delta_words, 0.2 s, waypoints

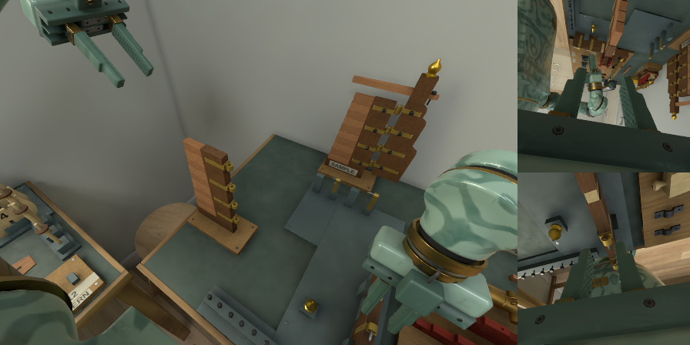R 176 364 77, -19 95 -25, 80 0 -60, 26. L -192 128 339, 59 71 -38, 54 0 84, 40. Base. Camera 486, 0 71 70, 100 0 0

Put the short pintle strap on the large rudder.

R right 12 up 11 away 34 cw 11 L right 0 B500500500
